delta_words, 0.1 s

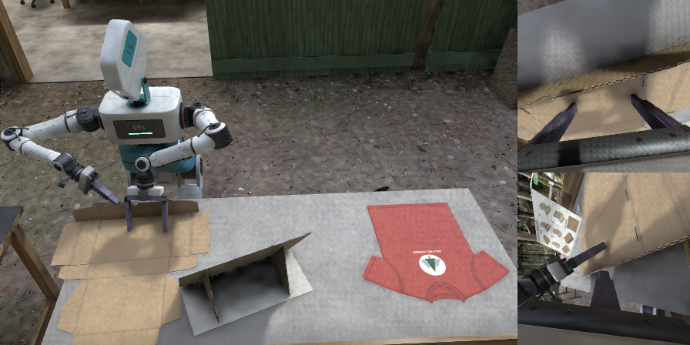R -598 1180 1164, 78 52 -36, -47 86 21, 0. L -461 1226 1060, -3 86 -51, 100 0 -6, 128. Base. Camera 2045, -1 66 75, 100 2 0

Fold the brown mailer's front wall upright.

R down 4 away 19 tipnear 2 ccw 1 tipright 5 L right 1 down 6 away 1 tipaway 1 open 1 B500500500
